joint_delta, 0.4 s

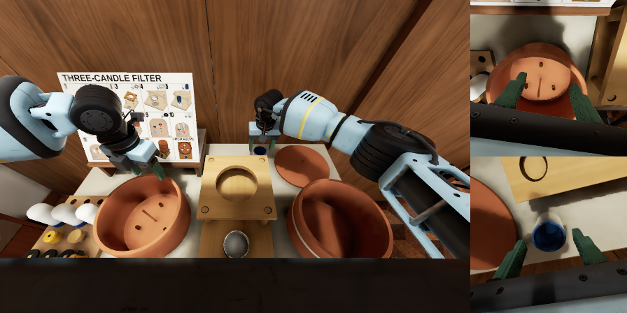R joints 101 14 -86 59 -101 84 -134, 615 -106 74, 1 -1 -100, 0 100 -1, 72. L joints 124 56 -102 121 94 -83 52, 422 247 180, 0 -1 -100, -22 -98 1, 67. Torso joints 433. Base. Head 0 51. Camera 176 0 557, 63 0 -78, 0 -100 0

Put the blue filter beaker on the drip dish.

R477484491461490472480500 L500500500501500500501500 B500500500
